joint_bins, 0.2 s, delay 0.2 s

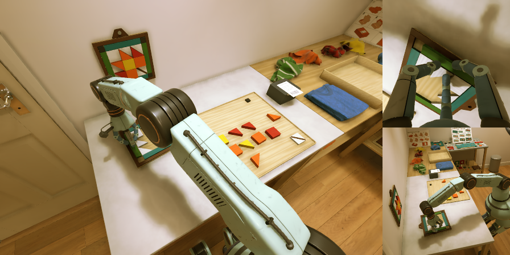R joints -20 55 48 -1 80 12, 553 225 46, -23 -4 -97, 96 15 -23, 26, tips 0 -21 146, 18 11 146, -18 10 147. Torso joints 221. Base. Camera 45 177 664, 58 -27 -77, -43 -90 0

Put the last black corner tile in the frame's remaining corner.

145 109 162 127 102 168 50 128 128 128 128 128 128 128 128 128 128 128 128 128
